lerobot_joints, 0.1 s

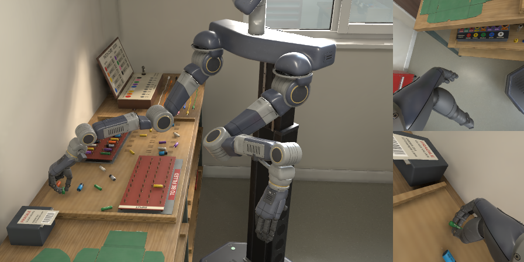R joints 13 50 -3 37 -6 -51 13, 701 -351 41, 0 0 -100, 93 -37 0, 8, tips 15 36 124, 23 58 125, 7 58 125, -10 41 60, -22 40 54. L joints -20 55 84 109 -46 -104 -80, 343 380 134, -42 0 -91, -91 0 42, 96, tips 15 12 123, 21 -106 124, 4 -106 125, -13 -107 122, -28 -104 102. Torso joints 682. Base. Camera 1194 1031 965, -58 -68 -44, -76 65 -1
{"right_j1.pos": 13.4, "right_j2.pos": 50.4, "right_j3.pos": -2.6, "right_j4.pos": 36.7, "right_j5.pos": -5.5, "right_j6.pos": -50.6, "right_j7.pos": 12.7, "right_grip.pos": 8, "right_thumb_x.pos": 14.9, "right_thumb_y.pos": 35.6, "right_thumb_z.pos": 124.4, "right_index_x.pos": 23.3, "right_index_y.pos": 58.5, "right_index_z.pos": 124.9, "right_middle_x.pos": 6.7, "right_middle_y.pos": 58.4, "right_middle_z.pos": 124.9, "right_ring_x.pos": -9.8, "right_ring_y.pos": 41.1, "right_ring_z.pos": 59.5, "right_little_x.pos": -21.6, "right_little_y.pos": 40.4, "right_little_z.pos": 53.8, "left_j1.pos": -19.7, "left_j2.pos": 55.2, "left_j3.pos": 83.8, "left_j4.pos": 108.9, "left_j5.pos": -45.6, "left_j6.pos": -103.7, "left_j7.pos": -79.6, "left_grip.pos": 100, "left_thumb_x.pos": 15.0, "left_thumb_y.pos": 12.0, "left_thumb_z.pos": 123.1, "left_index_x.pos": 21.1, "left_index_y.pos": -105.7, "left_index_z.pos": 124.2, "left_middle_x.pos": 4.0, "left_middle_y.pos": -106.2, "left_middle_z.pos": 125.3, "left_ring_x.pos": -12.6, "left_ring_y.pos": -106.9, "left_ring_z.pos": 121.5, "left_little_x.pos": -28.1, "left_little_y.pos": -104.4, "left_little_z.pos": 102.2, "t1.pos": 682.3, "forward.pos": 0.0, "left.pos": 0.0, "turn_left.pos": 0.0}

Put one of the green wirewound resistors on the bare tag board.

{"right_j1.pos": 13.7, "right_j2.pos": 48.3, "right_j3.pos": -2.4, "right_j4.pos": 44.4, "right_j5.pos": -3.3, "right_j6.pos": -56.0, "right_j7.pos": 8.6, "right_grip.pos": 0, "right_thumb_x.pos": 15.4, "right_thumb_y.pos": 40.8, "right_thumb_z.pos": 122.6, "right_index_x.pos": 22.9, "right_index_y.pos": 56.8, "right_index_z.pos": 124.2, "right_middle_x.pos": 6.2, "right_middle_y.pos": 57.0, "right_middle_z.pos": 124.0, "right_ring_x.pos": -9.8, "right_ring_y.pos": 41.2, "right_ring_z.pos": 59.5, "right_little_x.pos": -21.1, "right_little_y.pos": 40.3, "right_little_z.pos": 54.5, "left_j1.pos": -19.7, "left_j2.pos": 55.2, "left_j3.pos": 83.8, "left_j4.pos": 109.0, "left_j5.pos": -45.6, "left_j6.pos": -103.7, "left_j7.pos": -79.7, "left_grip.pos": 100, "left_thumb_x.pos": 15.0, "left_thumb_y.pos": 12.0, "left_thumb_z.pos": 123.1, "left_index_x.pos": 21.1, "left_index_y.pos": -105.6, "left_index_z.pos": 124.2, "left_middle_x.pos": 4.0, "left_middle_y.pos": -106.2, "left_middle_z.pos": 125.3, "left_ring_x.pos": -12.6, "left_ring_y.pos": -106.9, "left_ring_z.pos": 121.5, "left_little_x.pos": -28.2, "left_little_y.pos": -104.4, "left_little_z.pos": 102.2, "t1.pos": 682.3, "forward.pos": -0.1, "left.pos": 0.1, "turn_left.pos": 0.0}
